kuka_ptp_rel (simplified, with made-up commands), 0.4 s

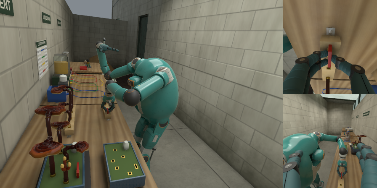R joints 53 40 37 108 -43 103 -103, 302 -248 489, -18 98 -7, 98 18 2, 126, tips 0 -75 146, 12 74 147, -12 74 147. L joints 74 46 -70 118 -104 70 81, 357 15 63, -2 -33 -94, 100 -8 1, 3, tips 0 10 145, 12 -11 146, -12 -10 147. Torso joints 474. Base. Camera 634 1211 616, -40 -86 -31, -92 39 10

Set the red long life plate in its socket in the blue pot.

L: PTP_REL {A1 2.26, A2 1.22, A3 0.39, A4 1.16, A5 2.45, A6 0.38, A7 0.67}
L: GRIP(0.0)
